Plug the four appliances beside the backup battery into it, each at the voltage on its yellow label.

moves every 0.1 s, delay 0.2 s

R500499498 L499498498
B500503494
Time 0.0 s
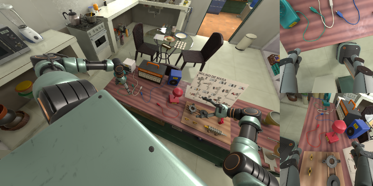C557 R614657322444564553545470584126t500425646i512574647m488574647e592604235 L467658367500600500573500432126t500575645i512426647m488426647e404570328

B501509480
B503518462
B504525447
B504529438
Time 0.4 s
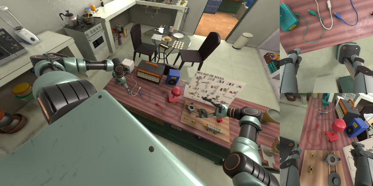C556 R614657322444564553545470584126t500425646i512574647m488574647e592604237 L467658368500600500573500432126t500575645i512426647m488426647e403570327

R498499501 B505529436
B504526444
B503518460
B501510477
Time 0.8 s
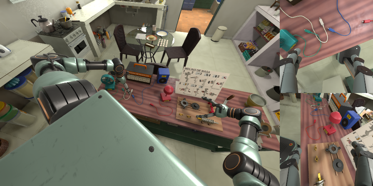C557 R615657322444565552545470584126t500425646i512574647m488574647e593604236 L467658367500600499573500432126t500575645i512426647m488426647e404570325

hold
hold
hold
hold
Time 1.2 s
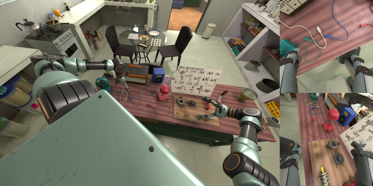C557 R615657321444564552545470584126t500425646i512574647m488574647e592604235 L467658367500600500573500432126t500575645i512426647m488426647e404570328

hold
hold
hold
hold
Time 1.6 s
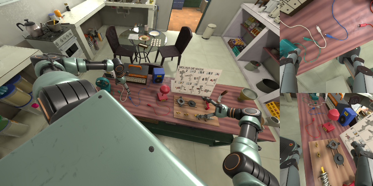C557 R614657322444564552545470584126t500425646i512574647m488574647e592604235 L467658367500600500573500432126t500575645i512426647m488426647e404570328

hold
R500500498 L499499498
R500505499e501504502 L499505498e500509499
R499513499e501513501 L499513499e500517500
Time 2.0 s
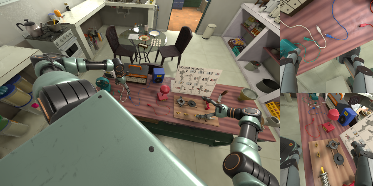C557 R614657322444564552545470584126t500425646i512574647m488574647e592604235 L467658367500600500573500432126t500575645i512426647m488426647e404570328

R499521499e501519501 L499521499e500529497
R500525499e502519502 L500525499e500538493
R500525498e502519502 L500525498e500537494
R500522498e501520501 L500521498e500528498
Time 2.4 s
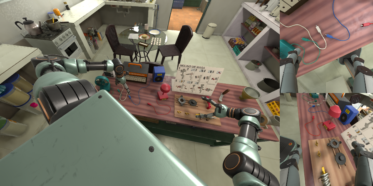C557 R614658322444564552545470584126t500425646i512574647m488574647e592603236 L467659367500600500573500432126t500575645i512426647m488426647e404570327

R500517498e500522500 L499515498e500514504
R500509498e500517500 L499508498e500502507
Re500508500 L499502498e500499504
Le500501500
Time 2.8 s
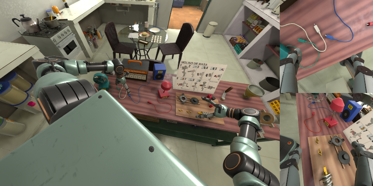C557 R614658322444564552545470584126t500425646i512574647m488574647e592603236 L467659367500600500573500432126t500575645i512426647m488426647e404572327

hold
hold
L499499499t500499500i500501500m500501500
L498500500501504500500t500491500i500509500m500509500
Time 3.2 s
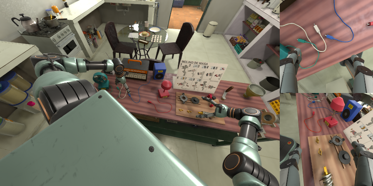C557 R614657322444564552545470584126t500425646i512574647m488574647e592604235 L467658367500600500573500432126t500575645i512426647m488426647e404570328

L496502502501509501500t500488500i500512500m500512500
L493503503502513502500t500489500i500511500m500511500
L493504504502516502500t500492500i500511500m500511500
L492505505503517503500t500494500i500511500m500511500
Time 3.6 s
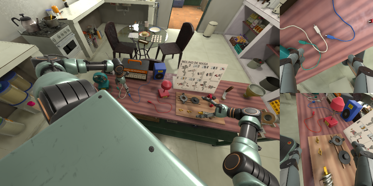C557 R614657322444564552545470584126t500425646i512574647m488574647e592604235 L466659368499600500567501426112t500565646i512436647m488436647e404571327

L493505505502517503500t500494500i500511500m500511500
L492505505502518503500t500494500i500511500m500511500
L492505505502518503500t500493500i500511500m500511500
L493505505503517503500t500492500i500511500m500511500
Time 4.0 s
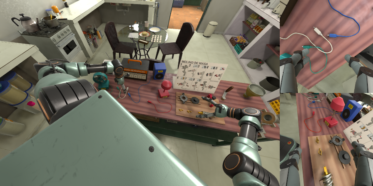C557 R614657322444564552545470584126t500425646i512574647m488574647e592604235 L463662371496600504547505412090t500557646i512449647m488449647e404576325

L493505505503517503500t500492500i500511500m500511500
L493504506502517503500t500491500i500512500m500512500
L493505506502517504500t500491500i500512500m500512500
L493505506502517504500t500491500i500512500m500512500
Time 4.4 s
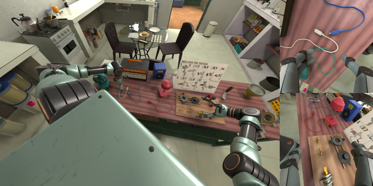C557 R614657322444564552545470584126t500425646i512574647m488574647e592604235 L460664374494599509524510403068t500548646i512462647m488462647e404579324

L493505505502517504500t500489500i500506500m500506500
L493505505502517504500t500488500i500505500m500505500
L494505505502517504500t500488500
L494505506501518505500t500492498i500508498m500508498
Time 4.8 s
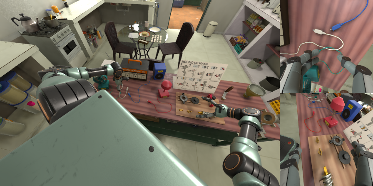C557 R614657322444564552545470584126t500425646i512574647m488574647e592604235 L457667377491599513499513401045t500536646i512474647m488474647e404582322

L494505506501517505500t500496500i500501500m500501500
L494505506501517505500t500498500i500499500m500499500
L494505506502517505500
L495505506502517505500
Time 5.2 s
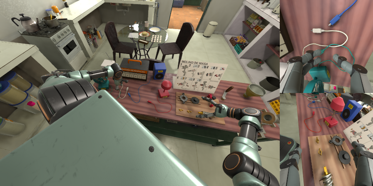C557 R614657322444564552545470584126t500425646i512574647m488574647e592604235 L455670380488598517474513404031t500526645i512478646m488478646e405587320

L495505506501517505500
L494505506501517506500
L494506506501517506500
L494507505501516505500
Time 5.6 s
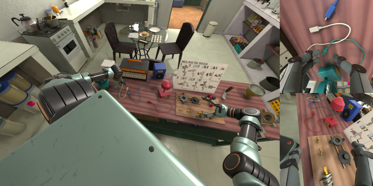C557 R614657322444564552545470584126t500425646i512574647m488574647e592604236 L453672383486597522451512414032t500525646i512476647m488476647e406590318

L495508505501517505500
L494509505501517506500
L495509505501516506500
L496508505501514505500
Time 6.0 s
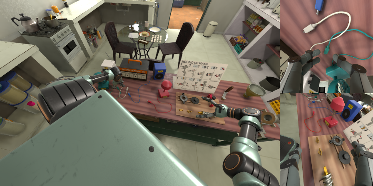C557 R614657322444564552545470584126t500425646i512574647m488574647e592604236 L450676386484595526431508428032t500525646i512476647m488476647e407594316

L497506504501511504500
L498503502501507503500
L498502500500505502500
hold
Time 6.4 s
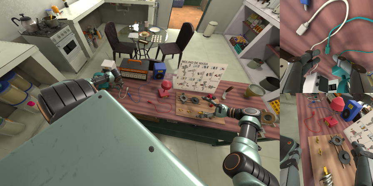C557 R614657322444564552545470584126t500425646i512574647m488574647e592604236 L449679389483594530418504442032t500525646i512476647m488476647e409598314

hold
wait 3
L500497498
hold
L500497498
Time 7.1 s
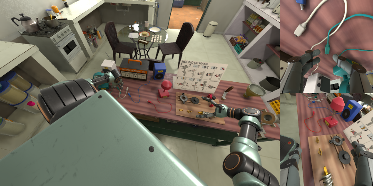C557 R614657322444564552545470584126t500425646i512574647m488574647e592604236 L448680389483594531417503445032t500525646i512476647m488476647e410598314

hold
hold
L498506499497500498500t500497500i500503500m500503500
L496513501493500497500t500495498i500504499m500504499
L496516502491500496500t500498500i500502500m500502500
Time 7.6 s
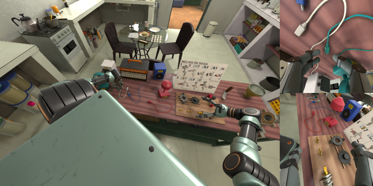C557 R614657322444564552545470584126t500425646i512574647m488574647e592604236 L448679389483594531417503445032t500525646i512476647m488476647e409598314

L497513502491500496500t500494498i500504499m500504499
L498511501494500497500t500501500i500499500m500499500
L499509500t500501501i500499501m500500501
L499507499i500499501m500499501
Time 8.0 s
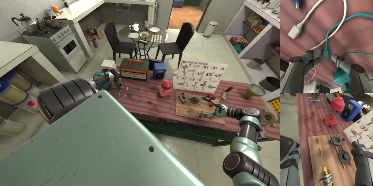C557 R614658322444564552545470584126t500425646i512574647m488574647e592604235 L447686389487597520417500444025t500521645i512480646m488479646e413601315

L499505500
L499502500
hold
Li500499500
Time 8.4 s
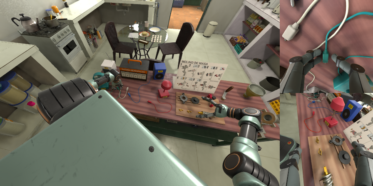C557 R614657322444564552545470584126t500425646i512574647m488574647e592604236 L447689390488598518417500444026t500522646i512479647m488479647e416604315

hold
Lt500495500i500504500m500505500
L499499500t500494500m500506500
Lt500494500m500506500
Lt500494500i500504501m500506500
Lt500494500i500504501m500506500
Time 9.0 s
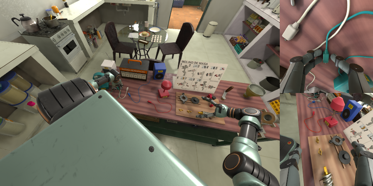C556 R614658322444564552545470584126t500425646i512574647m488574647e592604236 L447689390489598518417500444019t500519646i512482646m488482647e416604315

L499499499t500499499i500505500m500501499
Lt500497499i500502499m500503499
Lt500485494i500510496m500512495
Lt500473487i500518492m500521491
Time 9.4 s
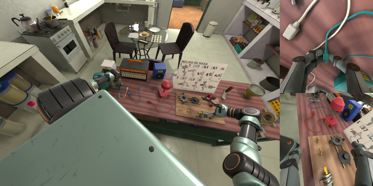C556 R614657322444564553545470584126t500425646i512574647m488574647e592604236 L447689390489598518417501444013t500515646i512484647m488486648e416604315

Lt500467480i500525488m500528486
hold
Li500526488
hold
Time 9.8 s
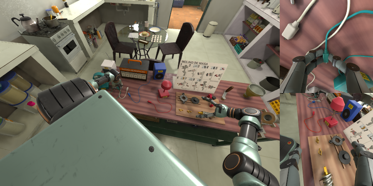C557 R614657322444564552545470584126t500425646i512574647m488574647e592604236 L447689390488598518417500444009t500512645i512485646m488486647e416604315

hold
L502489500500502500500
L503479501500506500500
L506473504501511501500
L509474505503516502500
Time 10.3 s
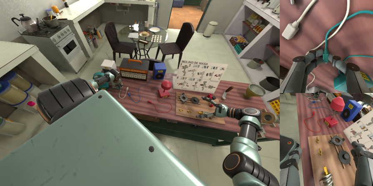C557 R614658322444564552545470584126t500425646i512574647m488574647e592604236 L447688390488598518416500445009t500512645i512485646m488486647e416603315

L514478508505518503500
L517482510506519503500
L519486512506519504500
L520488513505519504500
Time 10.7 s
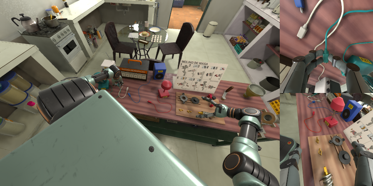C557 R614657322444564552545470584126t500425646i512574647m488574647e592604235 L450679393490597524407499463009t500512645i512485646m488486647e412597318

L520491514503518503500
L520493516501519502500
L519496518497519501500
L516499520495518500500
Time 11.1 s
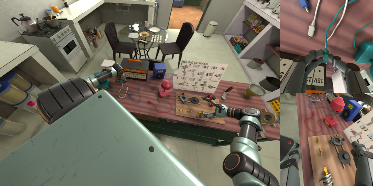C557 R614657322444564552545470584126t500425646i512574647m488574647e592604236 L458674399493594532401496488009t500512645i512485646m488486647e416601318

L513503522493516499500
L509506521493513498500
L506506518494508498500
L503506513496503498500
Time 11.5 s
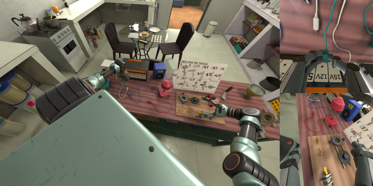C557 R614657322444564552545470584126t500425646i512574647m488574647e592604235 L465674408500596527401496514009t500512645i512485646m488486647e427605323

L502503507
hold
hold
hold
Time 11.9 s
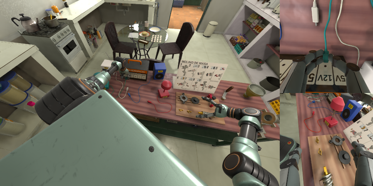C557 R614658322444564552545470584126t500425646i512574647m488574647e592604235 L467677414505598520402501521009t500512645i512485646m488486647e436606328

L500498499501501500500
R500499499 L501498502501502501500
L502498503501502501500
L502498504501501500500
